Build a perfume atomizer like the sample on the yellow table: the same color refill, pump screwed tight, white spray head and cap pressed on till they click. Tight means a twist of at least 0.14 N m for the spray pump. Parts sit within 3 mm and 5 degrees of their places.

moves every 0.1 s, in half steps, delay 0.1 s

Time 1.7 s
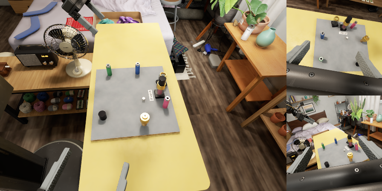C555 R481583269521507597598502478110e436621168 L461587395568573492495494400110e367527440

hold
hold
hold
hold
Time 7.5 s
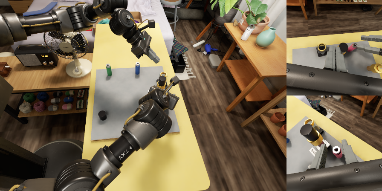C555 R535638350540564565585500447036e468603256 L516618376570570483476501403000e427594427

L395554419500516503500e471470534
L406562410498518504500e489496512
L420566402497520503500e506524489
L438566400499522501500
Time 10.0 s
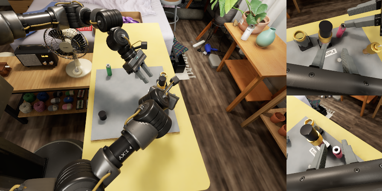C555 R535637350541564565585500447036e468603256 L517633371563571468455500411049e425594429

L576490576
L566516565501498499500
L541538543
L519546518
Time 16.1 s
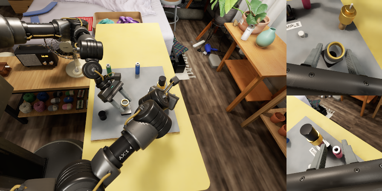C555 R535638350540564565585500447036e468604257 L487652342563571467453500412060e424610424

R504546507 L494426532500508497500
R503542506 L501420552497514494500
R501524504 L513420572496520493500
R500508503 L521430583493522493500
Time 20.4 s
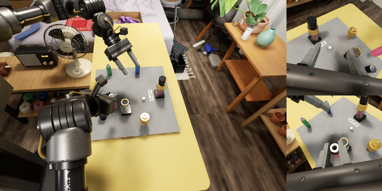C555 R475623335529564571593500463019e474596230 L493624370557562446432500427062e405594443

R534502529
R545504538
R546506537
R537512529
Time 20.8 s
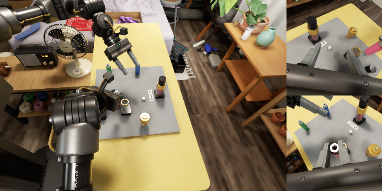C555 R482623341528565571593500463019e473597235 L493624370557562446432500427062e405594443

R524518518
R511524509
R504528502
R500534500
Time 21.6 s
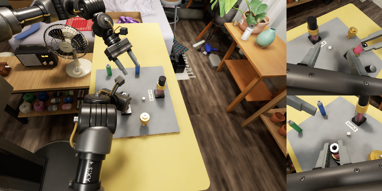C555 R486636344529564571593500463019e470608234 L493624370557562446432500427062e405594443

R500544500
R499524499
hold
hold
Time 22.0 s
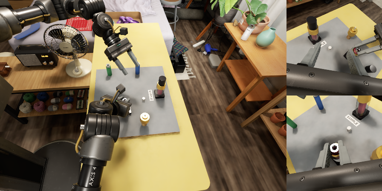C555 R486643344529564571593500463019e469612233 L493624370558562446432500427062e405594443

hold
R500504500499500501515
hold
hold
hold
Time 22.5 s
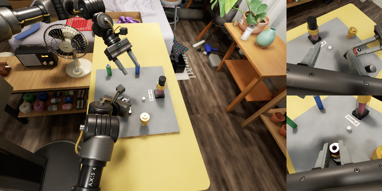C555 R486644344529564571593500463034e469612233 L493624370558562446432500427062e405594443

hold
hold
R498486489500500500510 L502502490498492507500
R493466468500498500500 L510510475494476524500
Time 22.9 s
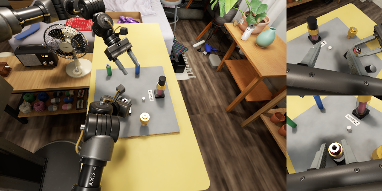C555 R486643344528565571593500463044e469611233 L493624370557562447433499426062e405594442

R492450440503494500507 L516516458489456539504
R495446410503490500500 L521522446489440550500
R500450390503486500505 L523524436487430555500e610456425
R502454380503482500500 L522522435486424556500e610426415
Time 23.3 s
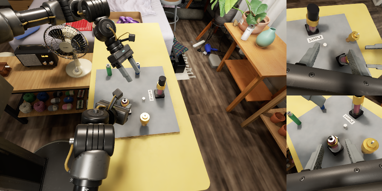C555 R485633328524563574595500468056e470606217 L497628360552576461469475408066e423590431

R504460381501480499504 L522522437487420555500e601404409
R503462387501482499500 L519522437487418552500
R504470402503484500500 L518524439490416549500e582400384
R503476422503486500500 L519524437490414546500e569392376
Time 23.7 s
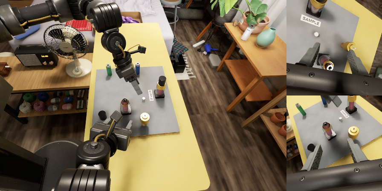C555 R486626306516562577598500480060e465601195 L501634347537590479533466412066e442573411

R503484449 L520518442495410542504e559404364
R500490476500496500500 L516520437495408542500e552432351
R499498496499498501505 L515522438498412540500e541450345
L516518440499414535500e530468344
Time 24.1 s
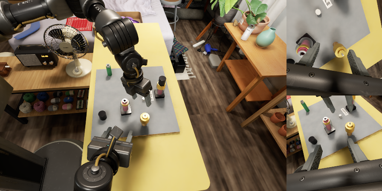C555 R486624299513562578599500484060e463599189 L505638335517598494585482451070e453557382

L514516447503424530500e519488354
R500500500500500500497 L514510455503438524500e510502373
L507506469503460516500
L504504486501480507500
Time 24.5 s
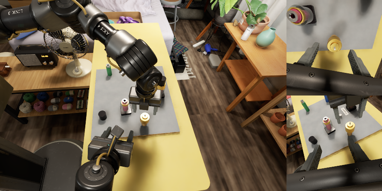C555 R486624299513562578599500484062e463599189 L508640325501600500600499492070e455557357

L499502499501494501503
hold
L500500500499502499497
hold
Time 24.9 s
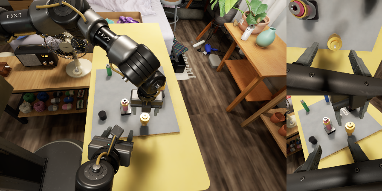C555 R486624299513562578599500484062e463599189 L508640325500600500600500495073e455557356

L500500500500500500500
hold
hold
L501526501500500500494
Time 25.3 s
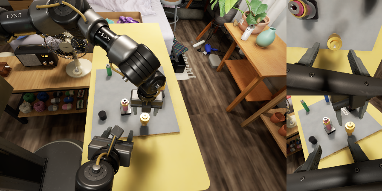C555 R486624299513562578599500484062e463599189 L508640325500600500600500495068e455557356

L501552501500500500489
R500500500 L500564503
L500558503
L500536503
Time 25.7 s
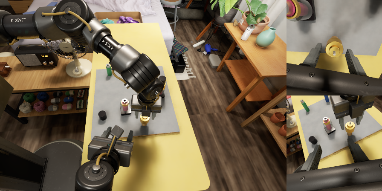C555 R486624299513562578599500484062e463599189 L508651325500600500600500495057e457565356

hold
hold
hold
hold
L500500500500500500460
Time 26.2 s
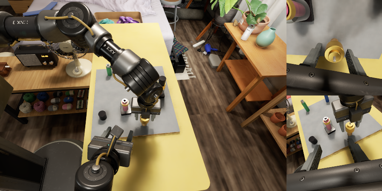C555 R486624299513562578599500484062e463599189 L508653326500600500600500495057e457566356

L500500500500500500460
L500500500500500500460
hold
L500500500500500500460
L500500500500500500490
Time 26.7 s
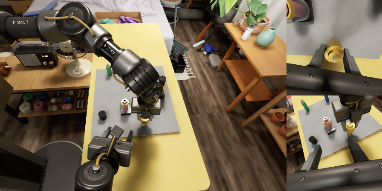C555 R486624299513562578599500484062e463599189 L508653326500600500600500495040e457566356

R490510507504500499504 L500484500500500500490
R469530517514502498500 L500454500500500500490
R454552536523502496500 L500422500
R447568555530504495500 L499398499e485426495
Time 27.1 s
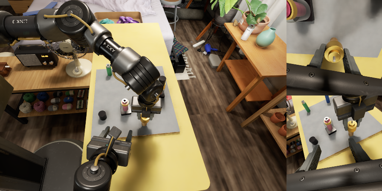C555 R483628301514557581599500483066e459608188 L508647326500600500600500495040e456561356

R462574577533504495503 L490400504500490500500e481420503
R486574596533504495500 L481418515500472500500e480426523
R513570604530504495500 L466442528499448501500e480438553
R532560605524504494500 L452464540499424501500e479448572
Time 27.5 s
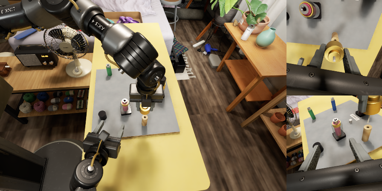C555 R477642317517538591598501481069e450632197 L506629327501600501600499508040e452546361

R536548591520504495503 L441476548499406501500e478460587
R531534571516504497500 L433482552499396501500e475466589
R522522545510502496500 L435486547499396501500e474474582
L441494542499400501500e476480570
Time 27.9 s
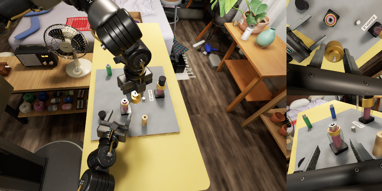C555 R483651334520526595598501479072e447642211 L494624337501600500575500566040e447538378

R503502506 L454508533500414503500e486498553
L471522521500432503500e498518537
L485526511500456500500e505522520
L496516504500480500500
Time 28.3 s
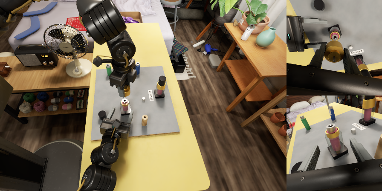C555 R484652336520524595598500479072e447642211 L486627342500600500529500596040e446540386

hold
hold
hold
R506506524500500500492 L499510499
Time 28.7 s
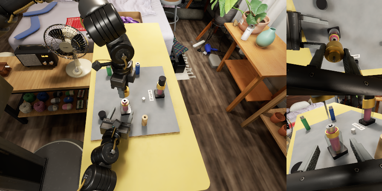C555 R484652336520524595598500479072e447642211 L486628343500600500524500597040e446540387

R511514549501500499488 L499522499
R513516553 L499530501
R509514540 L500534503
R505508520 L499540499
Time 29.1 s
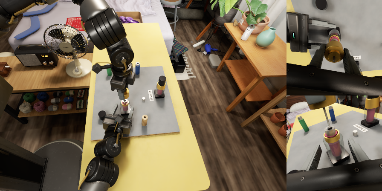C555 R486654344520524595598500480060e448643220 L485632343500600500524500597040e447544387

R501502507500502500460 L500544497
R500500500500502500460 L499544499
R500500500500500500460 L500542500
R500500500500500500490 L499536501
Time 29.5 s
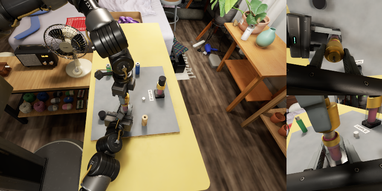C555 R486655346521524595598500479043e448643221 L485641342500600500524500597040e449550387

R500500500500500500490 L500528500
R500500500500500500490 L500516500
hold
hold
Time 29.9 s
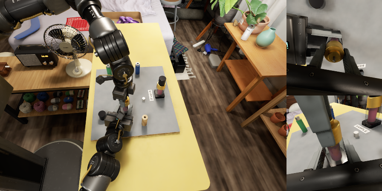C555 R486655346520524595598500479043e448643222 L485645342500600500524500597040e450553387

hold
hold
L500504500500546500500e498484491
L500504500500592500500
L500504500501616499500
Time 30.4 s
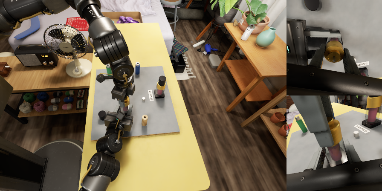C555 R486655346520524595598500479043e448643222 L485645343500600500551500586040e450550386

L500504500500620500500
L500504500500622500500e497476484
L500504500500622500500
L499504499500620500500
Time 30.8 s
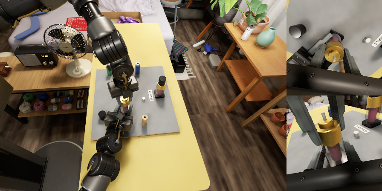C555 R486655346520524595598500479043e448643222 L485646343500600500598500521040e449545383

L499504499500622500500e499494493
L499504499500622500500e501504499
L499504499500622500500
L499504499500622500500e501504501
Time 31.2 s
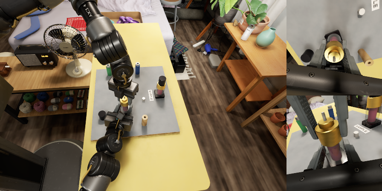C555 R486655346520524595598500479043e448643221 L486646343500600500581500442040e449544382

L499502499500622500500
L499502499500620500500e503510506
L499502499500622500500
L497502500500620500500e501508504
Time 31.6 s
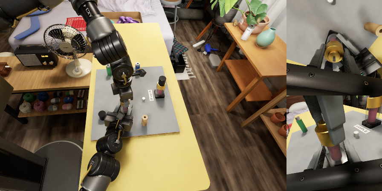C555 R486655346520524595598500479043e448643221 L486646342500600500511500401040e449545383

L497502500500620500500
L499502501500620500500e501506501
L499502501501620501500
L499502501500622500500e503506500
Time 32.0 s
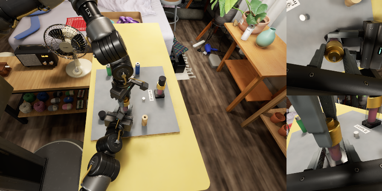C555 R486655346520524595598500479043e448643221 L486646342500600500434500425040e449545382

L499502501500620500500
L499502501500620500500e503508503
L499502501501618499500
L500502503501620499500e501504501
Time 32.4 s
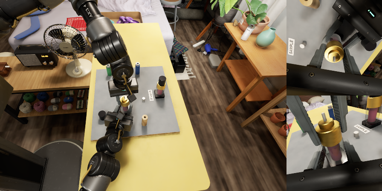C555 R486655346520524595598500479043e448643221 L485646342500600500400500498040e449545383

L500502503500620500500
L501502501500620500500
L501502501501612499500
L501502501501572499500
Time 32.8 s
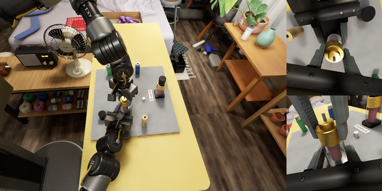C555 R486655346520524595598500479043e448643222 L485646342500600500431500572040e448543381

L501502501501530499500
hold
hold
L501502501500498500514
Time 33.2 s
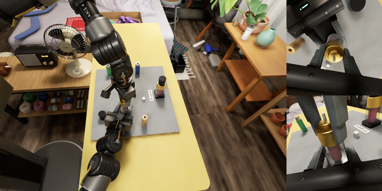C555 R486655346520524595598500479043e448643222 L485646342500600500441500581040e448542380

L501502501500498500510
hold
hold
L500500500501492499500
